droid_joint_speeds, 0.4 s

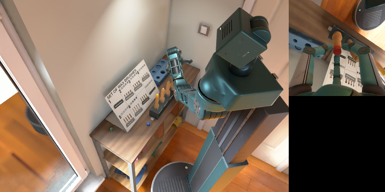R joints 90 43 69 -26 -81 -141, 27 -565 214, 0 0 -100, 68 73 0, 32, tips 0 -23 152, 22 13 152, -21 12 152. Torso joints 802. Base. Camera 406 433 1233, -11 -63 -77, -99 16 1

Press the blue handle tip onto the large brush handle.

[-0.14, -0.14, 0.67, 0.06, -0.44, -0.30, 0.77, 0.000, 0.000, 0.000, -0.003, 0.000, 0.000, 0.000, 0.000, 0.000, 0.000, 0.000, 0.000, 0.000]
